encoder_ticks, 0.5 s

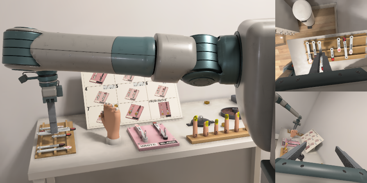R joints 36 25 -4 130 -94 70 -33, 546 -79 342, 35 94 -7, 87 -29 40, 128. L joints 57 103 -71 94 97 -77 -78, 340 745 70, 0 0 -100, 94 35 0, 11. Torso joints 622. Camera -738 311 498, 96 11 -26, 10 -99 -4
2463,2337,2004,3525,978,2848,1671,128,2699,3225,1243,3121,3147,1175,1155,11,622

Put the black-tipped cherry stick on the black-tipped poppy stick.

2462,2337,2004,3525,978,2848,1671,128,2749,3227,1397,3219,3157,987,1503,0,622
